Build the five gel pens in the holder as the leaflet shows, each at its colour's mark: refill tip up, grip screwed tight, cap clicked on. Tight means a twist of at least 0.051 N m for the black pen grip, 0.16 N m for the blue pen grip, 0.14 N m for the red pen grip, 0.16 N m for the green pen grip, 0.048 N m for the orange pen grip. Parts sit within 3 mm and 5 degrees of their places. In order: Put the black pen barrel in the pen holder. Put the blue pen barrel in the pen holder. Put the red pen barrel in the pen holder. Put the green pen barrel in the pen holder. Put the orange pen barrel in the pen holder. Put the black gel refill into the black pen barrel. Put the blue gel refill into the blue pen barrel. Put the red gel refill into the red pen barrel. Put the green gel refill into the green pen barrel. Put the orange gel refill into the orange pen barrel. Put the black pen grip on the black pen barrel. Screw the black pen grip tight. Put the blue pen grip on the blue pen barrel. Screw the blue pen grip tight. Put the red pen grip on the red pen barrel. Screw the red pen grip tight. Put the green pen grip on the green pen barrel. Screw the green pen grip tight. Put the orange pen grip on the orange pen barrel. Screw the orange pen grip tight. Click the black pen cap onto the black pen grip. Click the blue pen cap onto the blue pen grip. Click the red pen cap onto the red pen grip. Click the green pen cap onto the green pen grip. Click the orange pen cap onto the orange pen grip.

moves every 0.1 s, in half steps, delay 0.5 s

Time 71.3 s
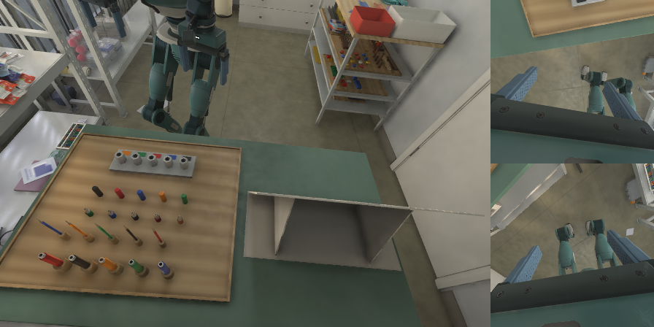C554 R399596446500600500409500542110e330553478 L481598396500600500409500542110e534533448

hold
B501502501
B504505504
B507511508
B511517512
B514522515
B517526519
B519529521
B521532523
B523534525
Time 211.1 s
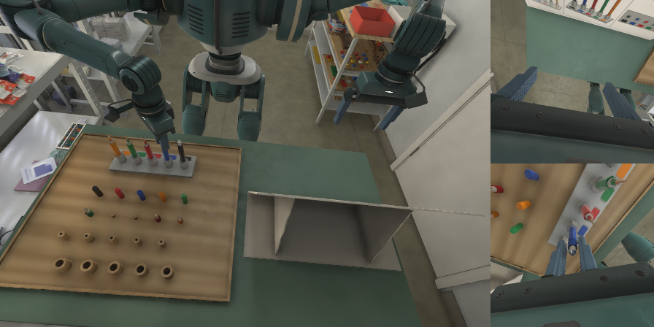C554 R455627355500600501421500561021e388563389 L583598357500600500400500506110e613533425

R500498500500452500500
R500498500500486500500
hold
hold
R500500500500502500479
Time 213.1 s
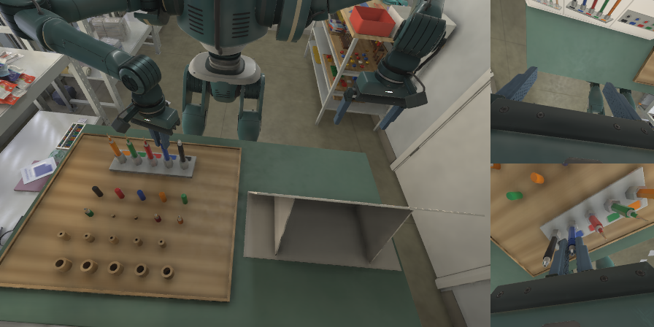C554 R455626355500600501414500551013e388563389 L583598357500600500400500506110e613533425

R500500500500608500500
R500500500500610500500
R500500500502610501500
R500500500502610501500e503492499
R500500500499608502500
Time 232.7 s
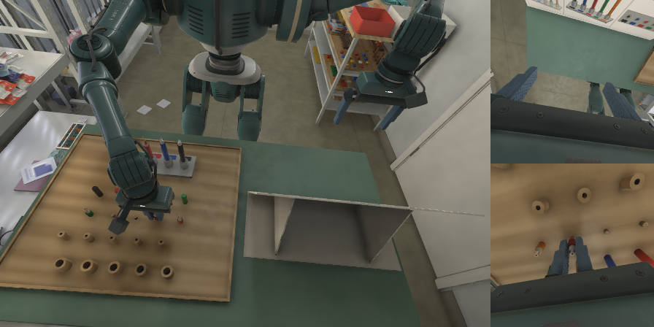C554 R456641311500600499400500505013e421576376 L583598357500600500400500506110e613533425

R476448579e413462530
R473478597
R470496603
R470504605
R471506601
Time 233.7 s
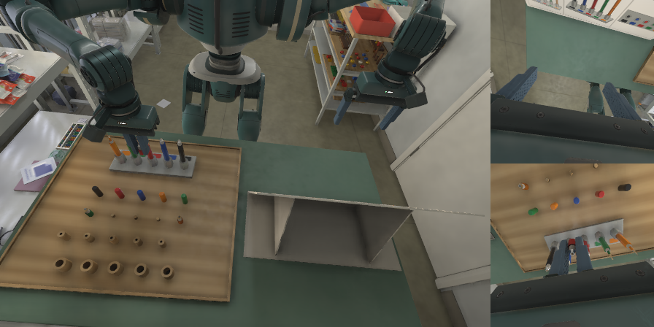C554 R447615344500600499400500505013e386560390 L583598357500600500400500506110e613533425

hold
hold
R501508498500484500500
R499516497500468500500
R499522497500462500500
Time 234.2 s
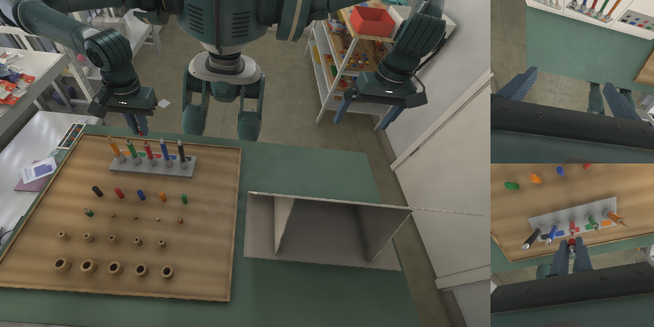C554 R443616355500600500400500505013e379561396 L583598357500600500400500506110e613533425

R498524499500462500500e500504500
R500526500500462500500
R500524500500462500500
R500520500500464500500
R500516500500464500500
R500514500500464500500
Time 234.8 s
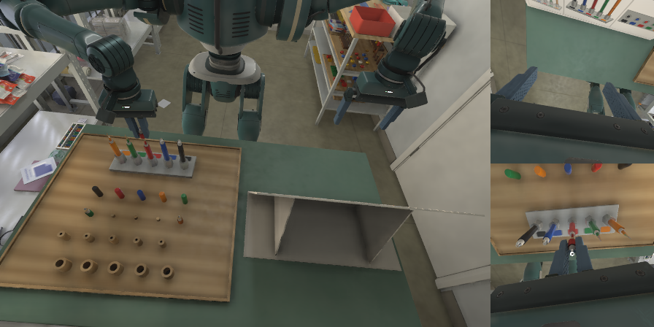C554 R443620355500600500402500478013e379562396 L583598357500600500400500506110e613533425

R500512500500474500500
R500508500500524500500
R500504500500578500500
R500504500500604500500
R500504500500610500500e500498500
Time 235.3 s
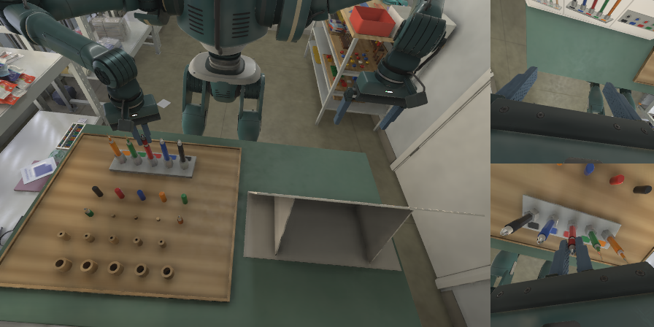C554 R443625355500600500414500448013e380565395 L583598357500600500400500506110e613533425

R500504500500608500500
R500504500500608500500
R500504500500610500500
R500504500500610500500e499496502
R500504500498610499500
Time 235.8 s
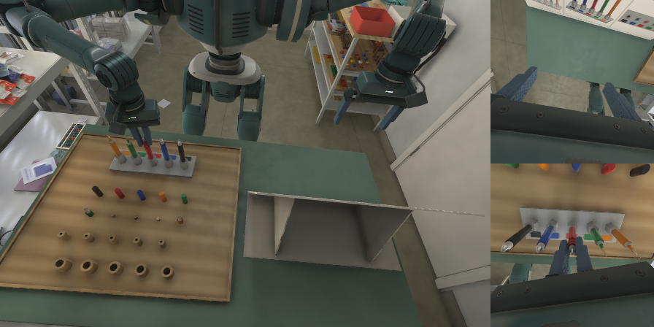C554 R443626355500600500400500506013e380565395 L583598357500600500400500506110e613532425

R500504500498610499500
R500504500500608500500
R500504500500608500500
R500504500500608500500
R500504500500608500500e500498500
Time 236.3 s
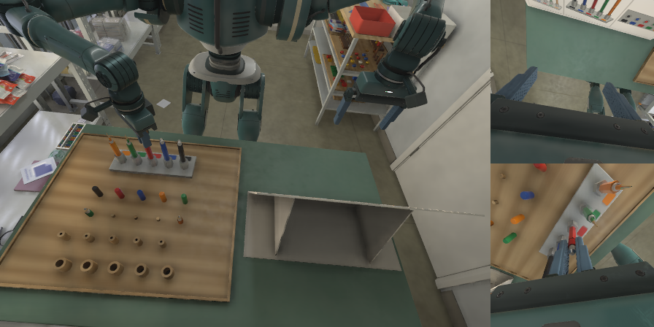C554 R443626355500600500453500588013e380565395 L583598357500600500400500506110e613533425

R500504500500608500500
R501504498499610502500
R500504500499610502500
R500504500500608500500e503498499
R500504500498608499500
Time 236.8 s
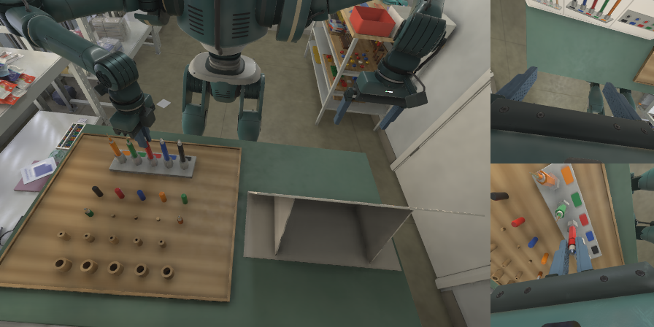C554 R443626355500600501550499587013e379565395 L583598357500600500400500506110e613533425

R500504500500608500500
R501504498500610500500
R501504498500608500500
R500504500500608500500e500498500
R500504500500608500500
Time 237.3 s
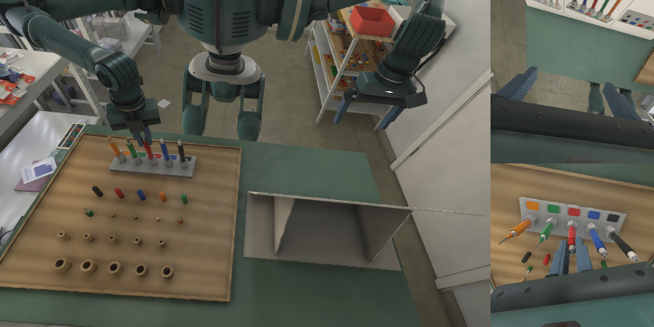C554 R443626355500600500600500503013e380565395 L583598357500600500400500506110e613533425

R500504500500608500500
R500504500500610500500
R500504500500608500500e500498500 Le499500502
R500504500500600500500
R500504500500564500500
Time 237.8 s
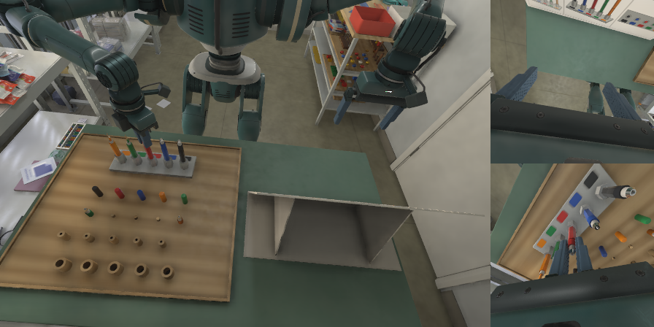C554 R443626355500600501563500423013e380565395 L583598357500600500400500506110e613532425

hold
R500504500500504500500
hold
R500500500
hold
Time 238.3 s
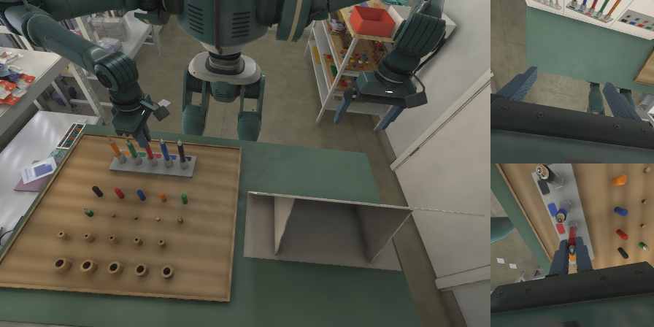C554 R443626355500600500473500404013e380565395 L583598357500600500400500506110e613532425

hold
hold
R500500500500500500514
R500500500500500500508
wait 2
R500500500500496500500
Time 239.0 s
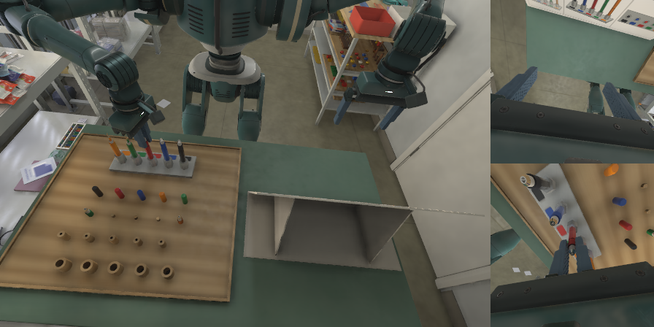C554 R443626355500600500469500405013e380565395 L583598357500600500400500506110e613532425

R500502500500462500500
R500504500500420500500
R500504500500396500500
R500502500501390498500
R500500500501392498500
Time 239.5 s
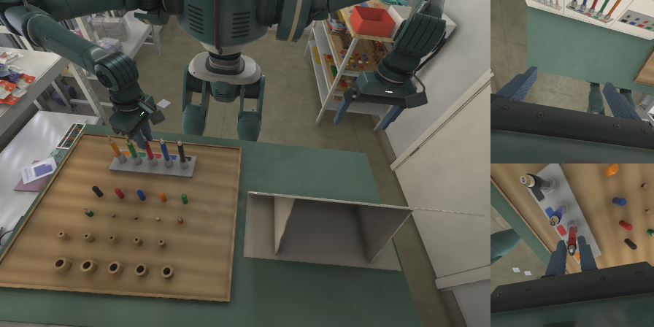C554 R443626355500600500474500403021e380565395 L583598357500600500400500506110e613532425

R498500499500390500500e500496500
R500500500500390500500
R501500498500390500500
R500500500500390500500
R500500500500390500500
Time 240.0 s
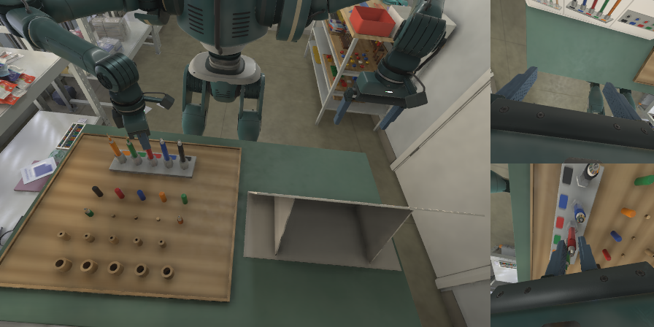C554 R443627355501600501558500418021e379566395 L583598357500600500400500506110e613532425

R500500500501392498500e499494502 Le499500502
R500500500501390498500
R500500500500392500500
R500500500500392500500
R500500500501390498500
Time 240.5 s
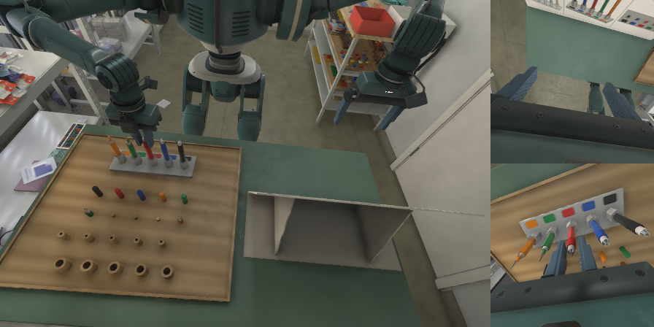C554 R443627355500600500600500509021e380566395 L583598357500600500400500506110e613532425

R500500500501390498500
R500500500500390500500e500498500
R500500500500390500500
R500500500500390500500
R500500500501390498500
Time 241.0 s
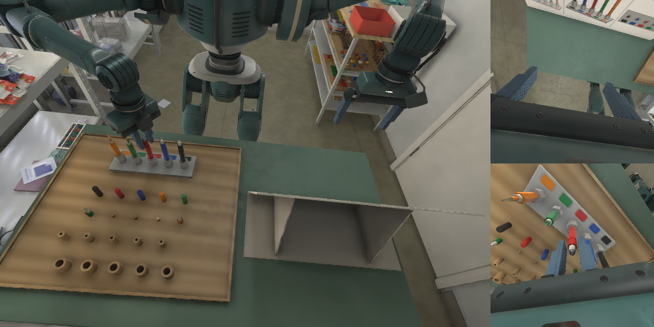C554 R443627355500600500542499591021e380566395 L583598357500600500400500506110e613532425

R500500500501390498500e500494500 Le499500502
R500500500500392500500
R500500500500392500500
R500500500500390500500
R500500500500390500500
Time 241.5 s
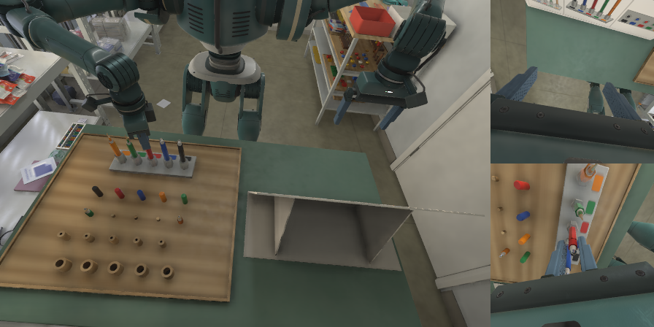C554 R443627355500600500442500582021e379566395 L583598357500600500400500506110e613532425

R500500500500392500500
R500498500500428500500
R500496500500474500500
hold
R500500500500500500500
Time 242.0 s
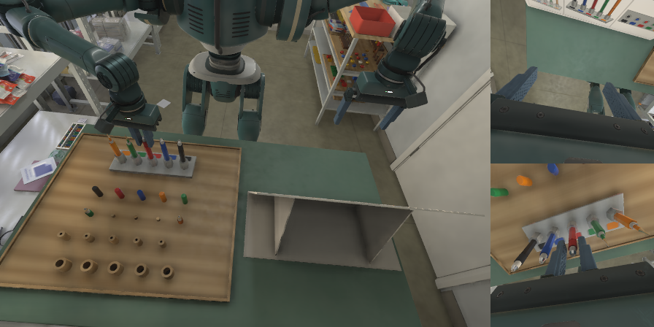C554 R443627355500600500400500491021e379565395 L583598357500600500400500506110e613532425

R498500499500500500479
hold
R500500500
hold
R500500500500518500500
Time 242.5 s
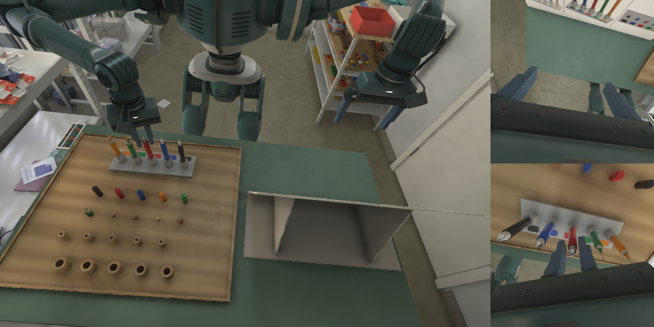C554 R443626355500600500408500460021e379566395 L583598357500600500400500506110e613532425

R500500500500560500500e503492499
R500500500500594500500
R500500500500608500500
R500500500500610500500
R500500500500610500500
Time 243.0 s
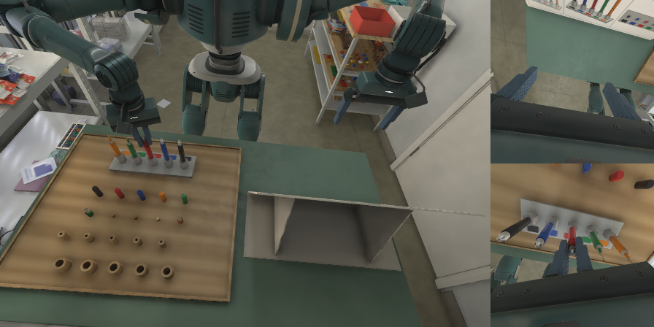C554 R443626355500600500406500465013e379566396 L583598357500600500400500506110e613532425

R500500500500610500500
R502500501500610500500e500496500
R502500501500610500500
R501500498500610500500
R501500498500612500500
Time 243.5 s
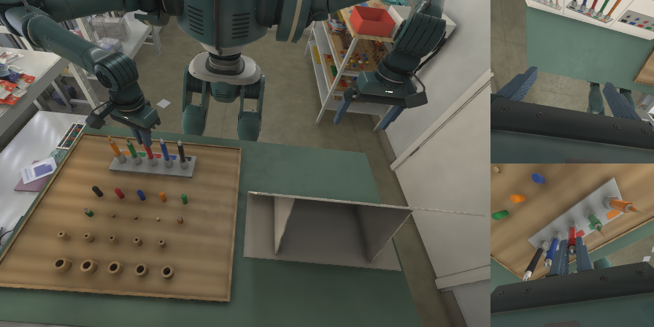C554 R443626355500600500425500566013e379565395 L583598357500600500400500506110e613532425

R500500500497610501500
R500500500497608501500e503494499
R501500498500608500500
R501500498500610500500
R501500498497610501500
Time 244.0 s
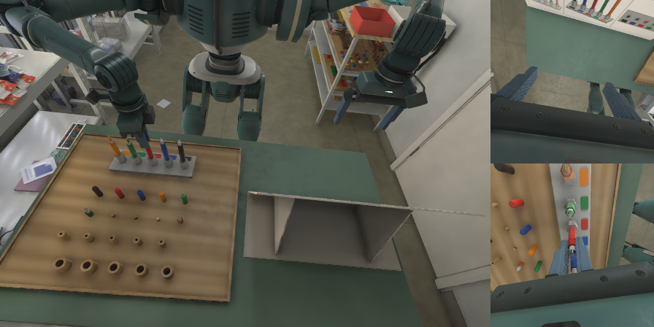C554 R443627355500600501510499599013e380565395 L583598357500600500400500506110e613532425

R501500498497610501500
R501500498499610502500e500494500
R499500497499608502500
R498500499497608501500
R498500499497608501500
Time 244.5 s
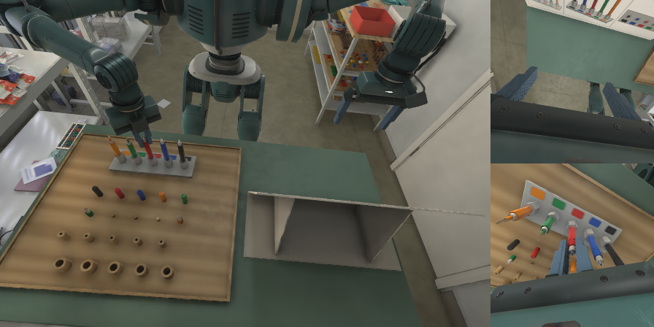C554 R443627355500600501595500531013e380565395 L583598357500600500400500506110e613532425

R500500500500610500500
R501500498500610500500
R498500499499612502500e500492500
R500500500499610502500
R500500500499608502500
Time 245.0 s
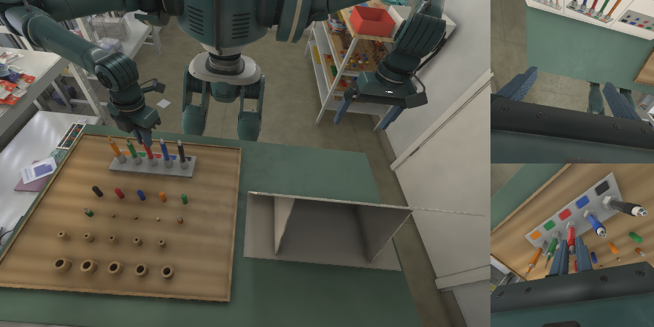C554 R443627355501600500576500434013e379565395 L583598357500600500400500506110e613532425

R500502500500592500500
R500502500500550500500
hold
R500500500
hold
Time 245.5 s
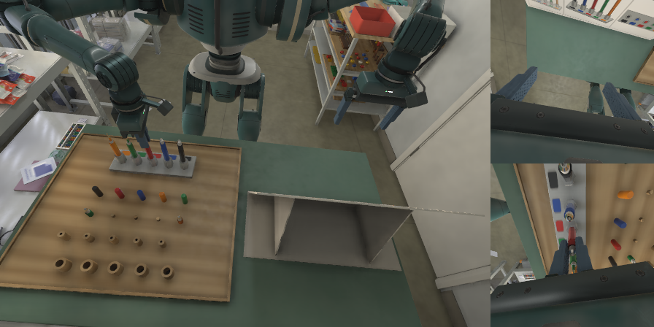C554 R443627355500600500491500400013e380565395 L583598357500600500400500506110e613532425

R498500499500500500515
R500500500500500500508
R500500500
hold
R500500500500482500500
R500500500500440500500
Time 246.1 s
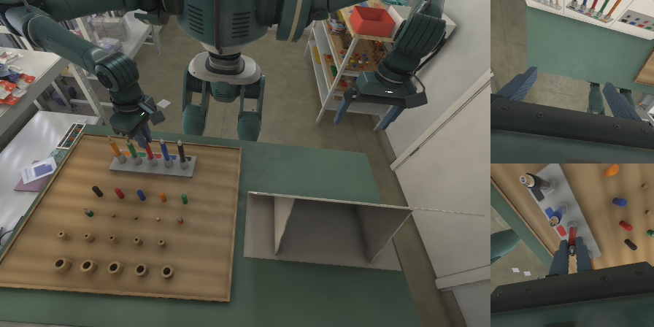C554 R443627355500600500470500405013e379565395 L583598357500600500400500506110e613532425

R500500500500406500500
R500500500500394500500e500498500
R500500500500392500500
R500500500500390500500
R500500500500390500500
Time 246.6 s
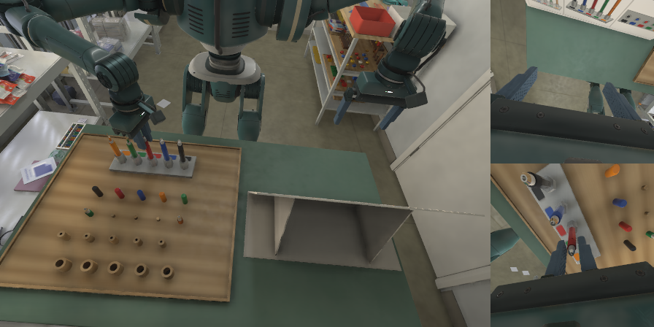C554 R443627355500600500481500402021e379565395 L583598357500600500400500506110e613532425

R500500500500390500500e503494499
R500500500500392500500
R500500500501390498500
R500500500503392499500
R500500500500390500500
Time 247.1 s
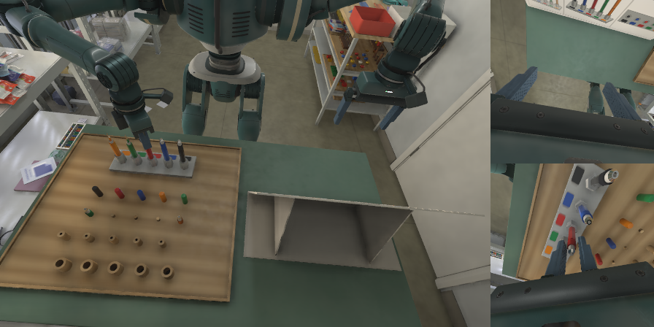C554 R443627355500600500574500433021e379565395 L583598357500600500400500506110e613532425

R500500500500388500500
R500500500500390500500e500496500
R500500500500390500500
R500500500501390498500
R500500500501390498500
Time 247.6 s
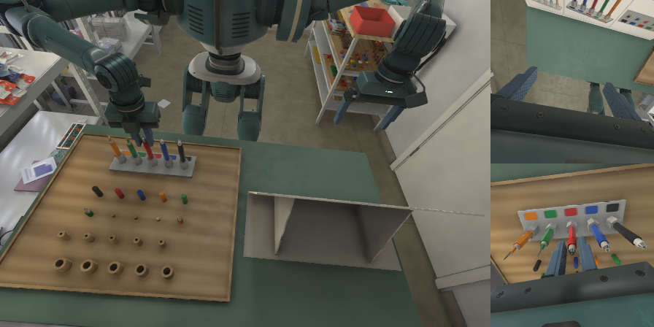C554 R443627355500600501596499529021e380565395 L583598357500600500400500506110e613532425

R500500500500390500500
R500500500500392500500e500496500
R500500500500390500500
R500500500500390500500
R500500500501390498500
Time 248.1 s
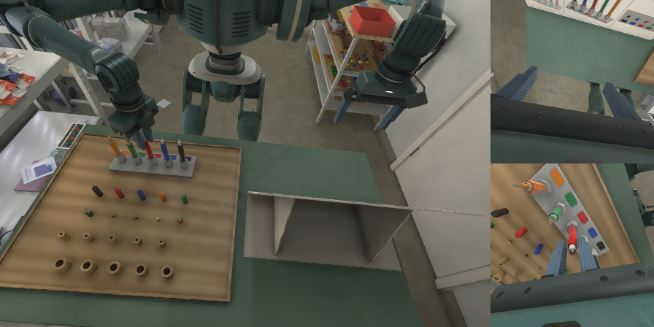C554 R443627355501600500511500599021e379565395 L583598357500600500400500506110e613532425

R500500500501392498500
R498500499500392500500e503496499
R500500500500390500500 Le502508501
R500500500500390500500
R500500500500406500500
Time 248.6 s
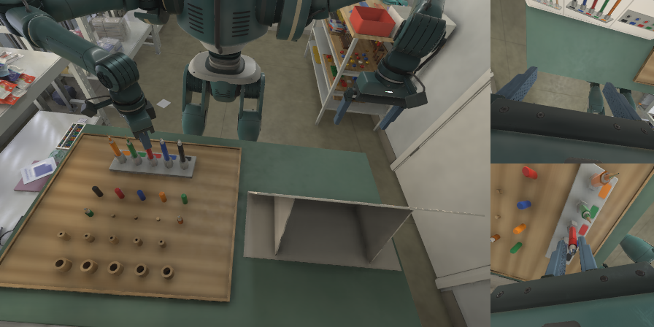C554 R443627355500600500427500568021e379565395 L583598357500600500400500506110e613531425

R500500500500450500500
R500500500500486500500
hold
hold
R500500500500500500479
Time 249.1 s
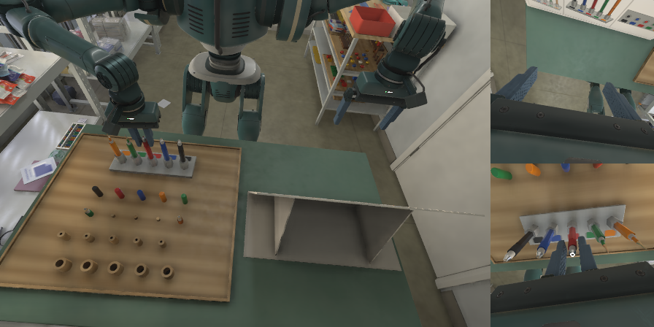C554 R443627355500600500404500473021e379566396 L583598357500600500400500506110e613532425

hold
hold
hold
R500500500500518500500
R500500500500558500500e500494500
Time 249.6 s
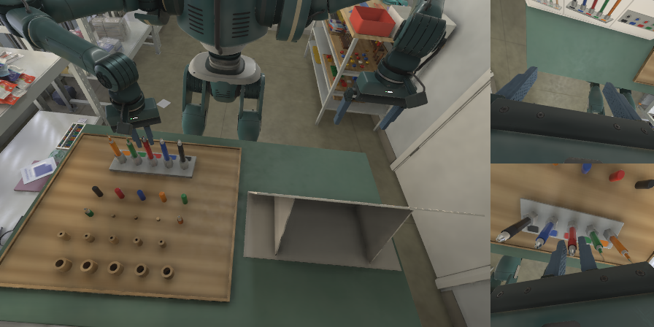C554 R443627355500600500408500460016e379566396 L583598357500600500400500506110e613532425

R500500500500592500500
R500500500500604500500
R500500500500606500500
R500500500500606500500e502494501
R500500500500608500500
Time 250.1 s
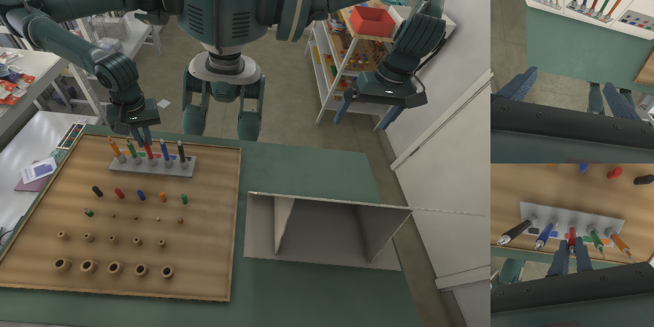C554 R443627355500600500401500489013e379565395 L583598357500600500400500506110e613532425

R500500500500606500500
R500500500500608500500
R500500500500606500500
R501500498499606502500
R501500498499606502500e500496500
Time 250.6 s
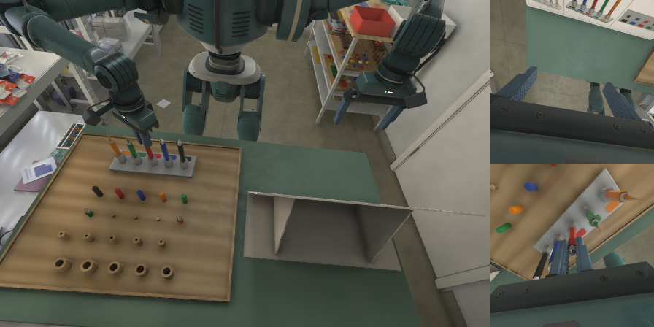C554 R443627355500600500430500571013e379565395 L583598357500600500400500506110e613532425

R501500498500608500500
R500500500498608499500
R500500500497606501500
R501500498499606502500e503496497
R501500498500606500500
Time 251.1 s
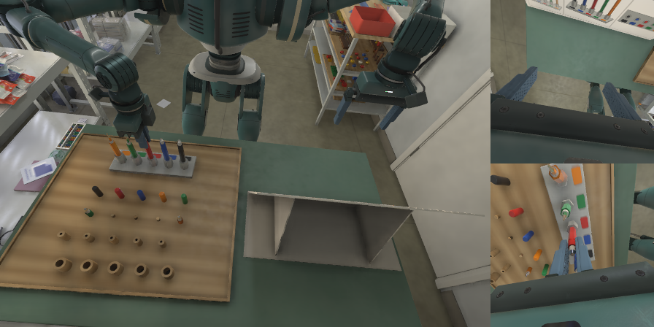C554 R443627355500600501524499597013e380565395 L583598357500600500400500506110e613532425

R501500498500606500500
R500500500499608502500
R500500500499606502500e500498500
R500500500497606501500
R500500500499608502500
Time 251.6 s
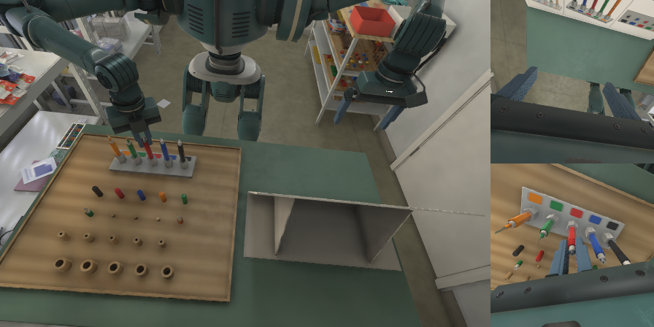C554 R443627355500600501595499531013e379565395 L583598357500600500400500506110e613532425

R499500497500592500500
R499500497500548500500
Re502492501
R500500500499502502500
hold
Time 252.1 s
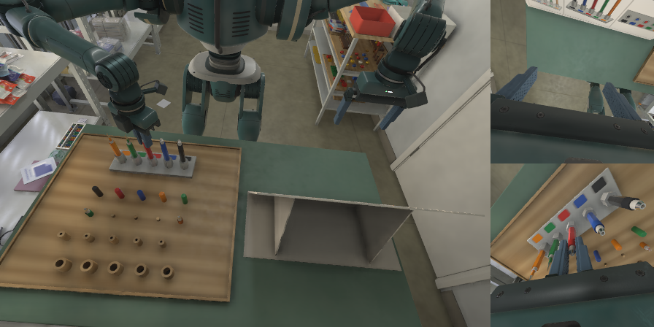C554 R443627355500600500576500435013e379566395 L583598357500600500400500506110e613532425

hold
hold
R500500500500500500514
R500500500500500500508
hold
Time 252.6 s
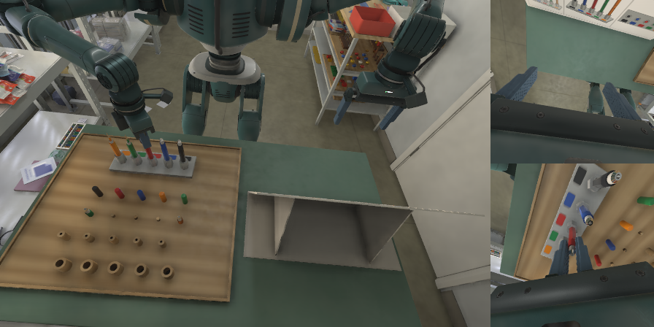C554 R443627355500600501560500420013e380565395 L583598357500600500400500506110e613532425

hold
R500502500500482500500
R500500500500440500500
R500500500500408500500
R500500500500396500500
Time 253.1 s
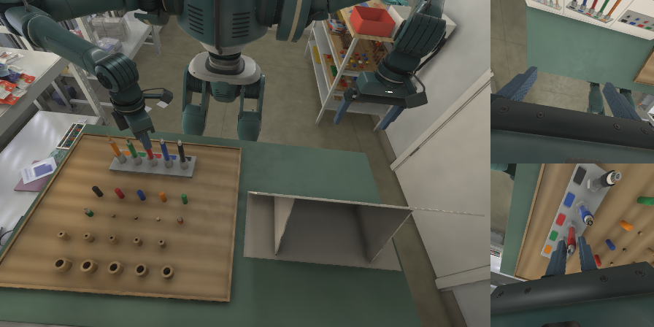C554 R443627355500600501560500420021e380565395 L583598357500600500400500506110e613532425

R500500500501392498500
R500500500501392498500
R500500500500392500500e500496500
R500500500500392500500
R500500500500392500500
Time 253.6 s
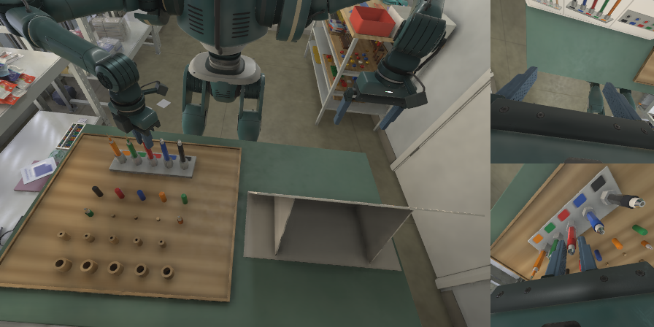C554 R443627355500600500595500469021e380565395 L583598357500600500400500506110e613532425

R500500500501392498500
R500500500501392498500e499494502
R498500499500394500500
R500500500500394500500
R500500500500392500500
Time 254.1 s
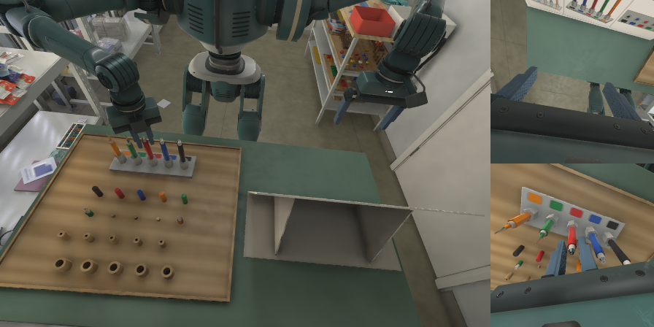C554 R443627355500600500576500565021e380565395 L583598357500600500400500506110e613532425

R500500500501392498500
R500500500501392498500
R500500500500394500500e500496500
R500500500500392500500
R500500500500410500500
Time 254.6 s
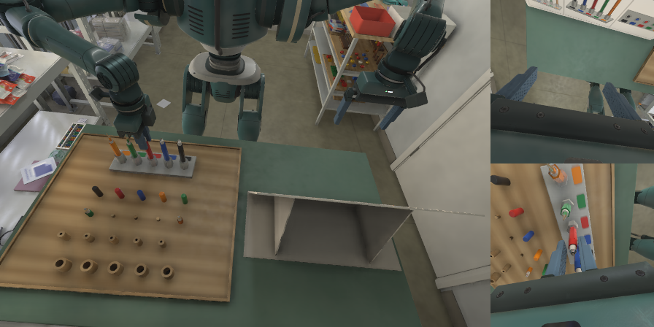C554 R443627355500600500484500599021e380565395 L583598357500600500400500506110e613533425

R500500500500450500500
R500500500
hold
R500500500500502500479
hold
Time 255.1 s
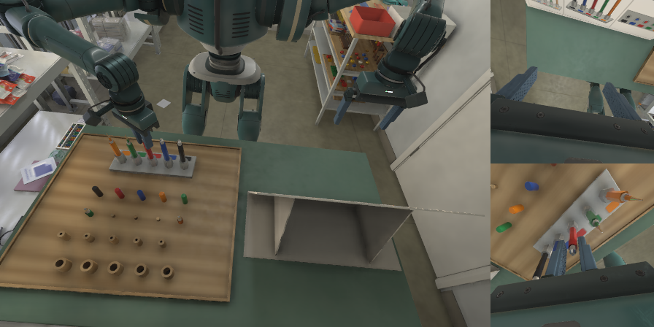C554 R443627355500600500407500538021e379565395 L583598357500600500400500506110e613532425

hold
hold
R500500500500502500500
R500500500500536500500
R500500500500578500500
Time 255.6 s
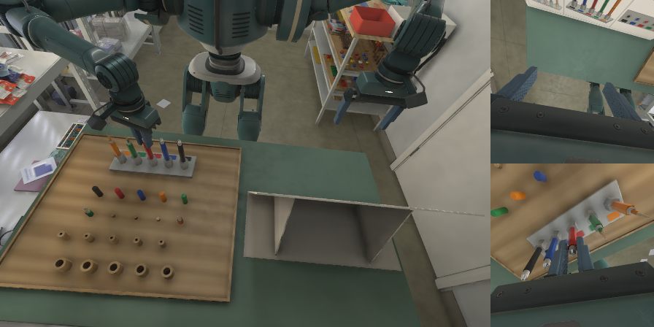C554 R443627355500600500407500536012e379565395 L583598357500600500400500506110e613532425

R500500500500600500500e500498500
R500500500500606500500
R500500500500608500500
R500500500500606500500e503494499
R503500499500606500500
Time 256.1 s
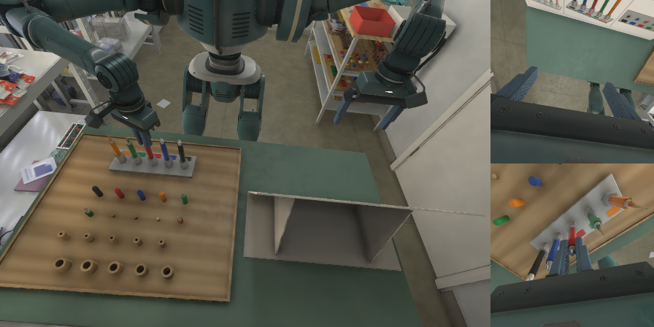C554 R443627355500600500421500561012e379566396 L583598357500600500400500506110e613532425

R503500499500606500500
R500500500500606500500
R500500500500608500500
R501500498500606500500
R501500498499604502500
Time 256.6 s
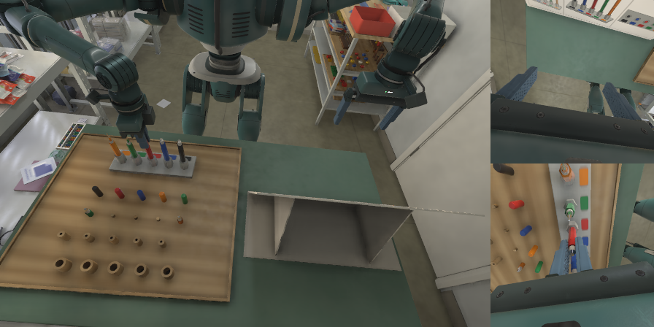C554 R443627355500600500511500599012e379565395 L583598357500600500400500506110e613532425

R500500500497606501500e503494499
R500500500497608501500
R501500498498608499500
R501500498500606500500
R501500498500594500500
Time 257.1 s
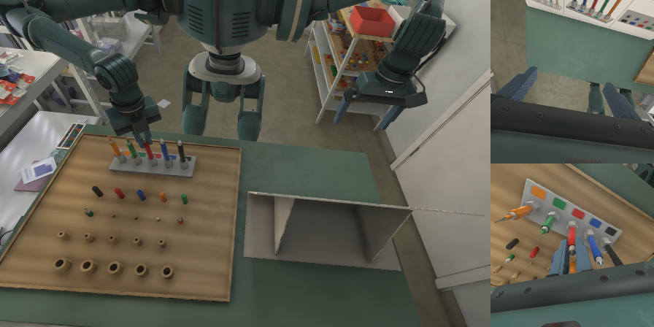C554 R443627355500600501590499544012e380566395 L583598357500600500400500506110e613532425

R501500498499580502500
R499500497499566502500e500492500
R499500497498554499500
R498500499498534499500
hold
